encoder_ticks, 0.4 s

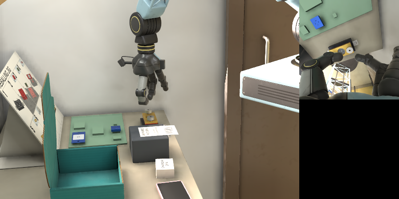R joints -53 38 -32 119 37 32 54, 559 255 88, 0 0 -100, 51 -86 0, 32, tips 0 -29 158, 30 124 157, 0 26 160, -30 125 157. Torso joints 586. Camera -705 1350 642, 72 -62 -31, -66 -75 -3
1441,2484,1684,3406,2474,2416,2660,32,0,-29,158,30,124,157,0,26,160,-30,125,157,586

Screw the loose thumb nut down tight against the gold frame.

1552,2450,1821,3408,2319,2379,2246,32,0,-29,158,30,124,157,0,26,160,-30,125,157,586
